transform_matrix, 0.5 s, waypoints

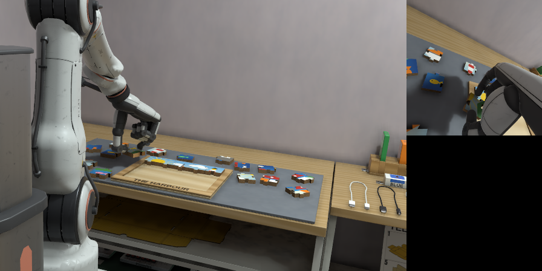R 588 102 52, 2 1 -100, 92 -39 1, 23, tips 24 37 155, 24 98 157, 9 64 89, -14 61 79, -31 60 72. Base. Camera -592 -445 434, 93 27 -24, 29 -95 8
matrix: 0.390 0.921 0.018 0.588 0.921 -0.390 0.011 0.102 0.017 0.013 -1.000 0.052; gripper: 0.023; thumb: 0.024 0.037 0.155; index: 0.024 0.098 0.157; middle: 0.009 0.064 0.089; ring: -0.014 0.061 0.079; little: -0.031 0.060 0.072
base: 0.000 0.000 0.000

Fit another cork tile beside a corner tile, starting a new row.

matrix: 0.931 0.365 0.020 0.592 0.365 -0.931 -0.008 0.070 0.016 0.014 -1.000 0.052; gripper: 0.008; thumb: 0.025 0.050 0.150; index: 0.026 0.084 0.152; ring: -0.014 0.062 0.079
